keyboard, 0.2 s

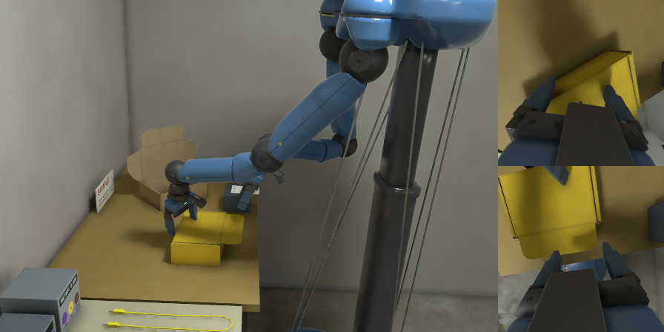R 6 643 1408, -36 93 1, 4 0 100, 80. L -197 717 1361, 3 96 28, 63 -24 74, 94. Base. Camera 798, 1 34 94, 100 -4 0

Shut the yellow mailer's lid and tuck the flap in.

R> d3 f23 s28
